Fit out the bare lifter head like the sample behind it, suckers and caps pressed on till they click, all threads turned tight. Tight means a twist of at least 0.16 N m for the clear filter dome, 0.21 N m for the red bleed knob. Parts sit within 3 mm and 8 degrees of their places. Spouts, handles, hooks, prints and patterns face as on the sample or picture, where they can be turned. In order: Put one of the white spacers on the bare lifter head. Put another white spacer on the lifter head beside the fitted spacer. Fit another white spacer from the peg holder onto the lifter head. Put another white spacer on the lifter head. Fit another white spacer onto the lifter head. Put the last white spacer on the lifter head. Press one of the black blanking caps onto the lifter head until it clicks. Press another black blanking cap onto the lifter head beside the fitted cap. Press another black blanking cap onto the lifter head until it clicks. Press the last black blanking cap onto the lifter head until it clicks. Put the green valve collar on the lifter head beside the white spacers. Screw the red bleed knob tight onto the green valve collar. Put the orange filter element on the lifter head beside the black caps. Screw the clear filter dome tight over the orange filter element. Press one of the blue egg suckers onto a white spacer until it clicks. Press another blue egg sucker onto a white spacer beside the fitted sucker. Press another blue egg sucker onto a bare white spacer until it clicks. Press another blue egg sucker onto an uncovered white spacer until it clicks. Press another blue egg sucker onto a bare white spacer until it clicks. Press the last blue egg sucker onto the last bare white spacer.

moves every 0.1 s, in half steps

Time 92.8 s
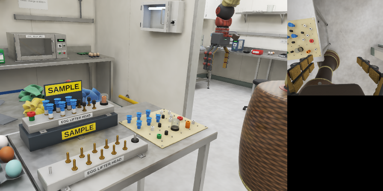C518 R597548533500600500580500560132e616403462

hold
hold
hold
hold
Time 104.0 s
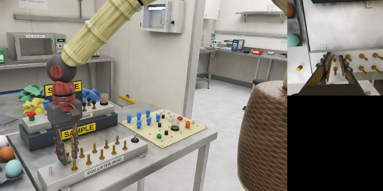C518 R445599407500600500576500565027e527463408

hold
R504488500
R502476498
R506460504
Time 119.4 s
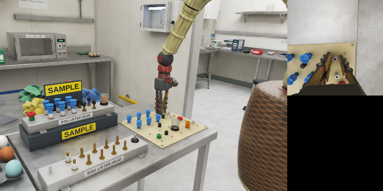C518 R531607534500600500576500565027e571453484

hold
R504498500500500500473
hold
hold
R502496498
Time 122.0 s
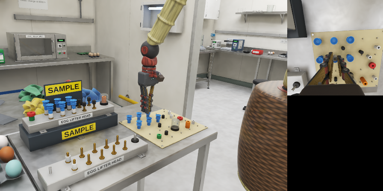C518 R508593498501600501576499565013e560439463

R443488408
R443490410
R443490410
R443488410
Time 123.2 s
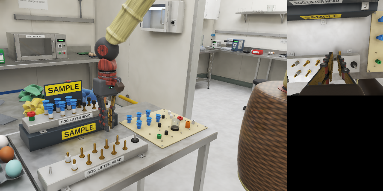C518 R471588442500600501576499565013e541441428

R443490410
R445490412
R451492416
R459494430
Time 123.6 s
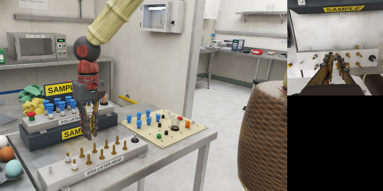C518 R459587424500600500576499565013e536445417

R468498447
R481504467
R491506482
R498504494
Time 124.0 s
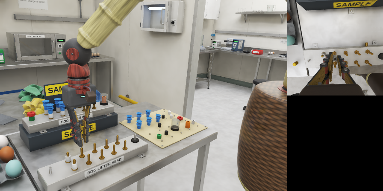C518 R454588415500600500576500565013e533449412

hold
hold
hold
R504504498
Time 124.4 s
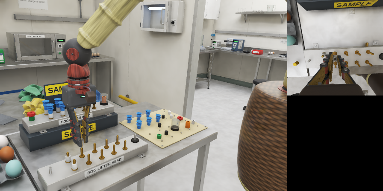C518 R454588415500600500576500565013e533449412

R506512496
R506516498
R504514500
R504518500
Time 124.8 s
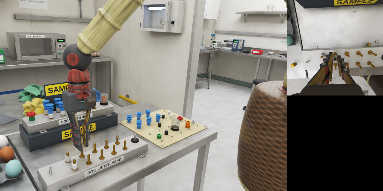C518 R454593415500600500576500565013e532452412

R504522500
R504524500
R504522500
R504514500
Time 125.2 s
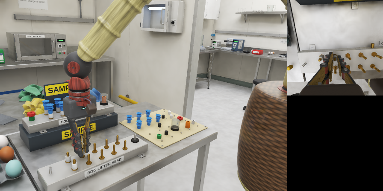C518 R454598415500600500576500565013e531456412

R504506500
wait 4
R504496498500500500514
hold
hold
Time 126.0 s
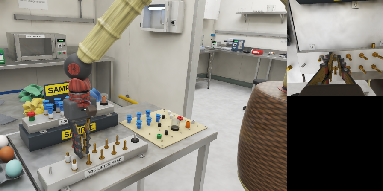C518 R454599415500600500576500565013e531457412

hold
hold
R502496500
hold
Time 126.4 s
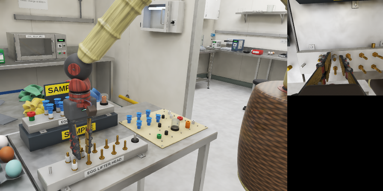C518 R454599415500600500576500565027e531457412

hold
R502488500
R502476500
R508462504
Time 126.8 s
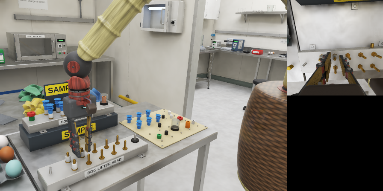C518 R454596415500600500576500565027e531455412

R518450511
R535452525
R560466546
R580482561
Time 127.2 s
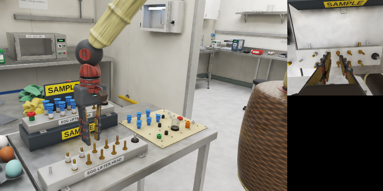C518 R461589420499600500576501565027e536445415

R588494567
R588498567
R588500565
R586500565
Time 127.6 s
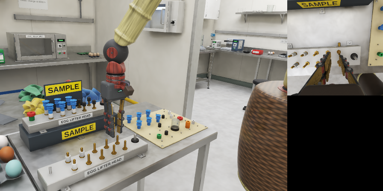C518 R481589436499600499576501565027e544437424

R588500565
R588500567
R590500567
R588500567
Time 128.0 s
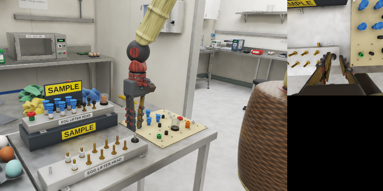C518 R499590451499600499576501565027e552432433

R588500565
R586498565
R588500565
R588500567
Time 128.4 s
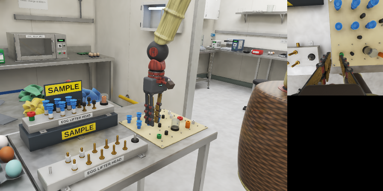C518 R515590463499600500576501565027e560429443

R588500567
R586500567
R586500567
R588502565
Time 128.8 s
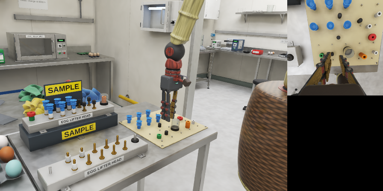C518 R533591478499600499576501565027e569427453

R588500565
R588500567
R586500567
R584502567
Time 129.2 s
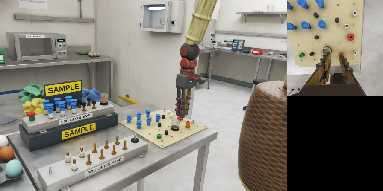C518 R551592492499600499576501565027e580427463

R580504565
R572510555
R556518542
R537520527
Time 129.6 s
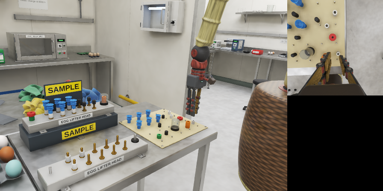C518 R567595505500600500576501565027e588429472

R519518515
R508512506
hold
hold
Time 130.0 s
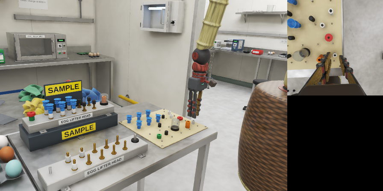C518 R569598506500600500576500565027e589431475

hold
hold
R502512500
R502530500
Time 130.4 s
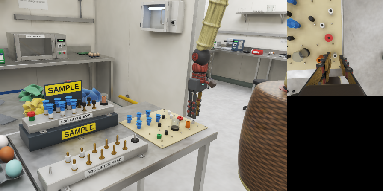C518 R569599506500600500576500565027e589432475

R504538498
R502536498
R502522500
R504510496
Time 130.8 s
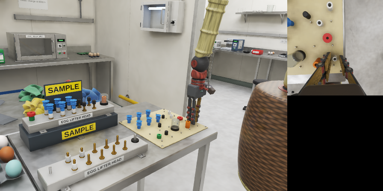C518 R569607507500600500576500565027e586438478

R502500498
hold
R502498500500500502473
hold
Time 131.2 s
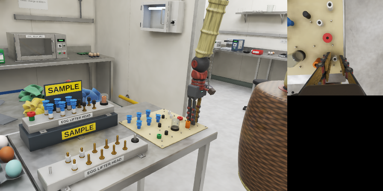C518 R569607506500600500576500565027e587439479

R502496500500500500500
hold
R502496498
hold
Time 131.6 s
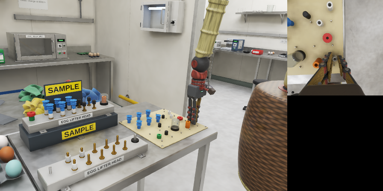C518 R569607506500600500576500565015e587439479

hold
hold
hold
hold
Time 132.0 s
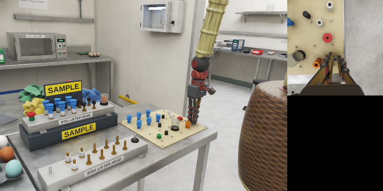C518 R569607506500600500576500565013e587439478

hold
hold
hold
hold
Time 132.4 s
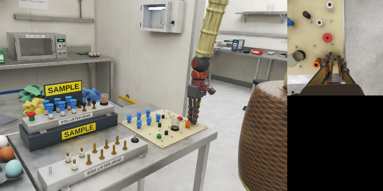C518 R569607506500600500576500565012e587439478

R502484500
R498466496
R485442483
R469430467
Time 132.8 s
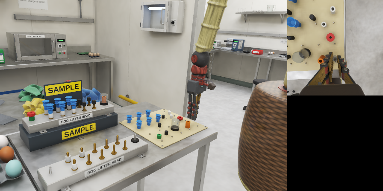C518 R566599504500600501576500565012e587433475

R446438448
R429456431
R419476423
R417486423
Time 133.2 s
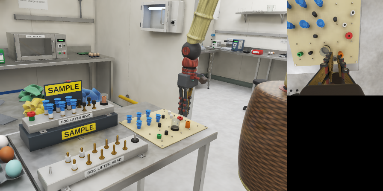C518 R551591490501600501576499565012e580426462

R419492421
R421492421
R421494421
R419494421
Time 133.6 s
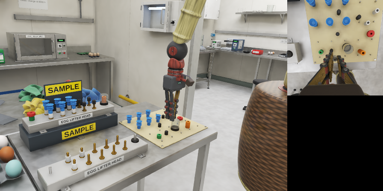C518 R534590473500600501576499565012e570425451

R417492421
R417492423
R419494421
R419494421
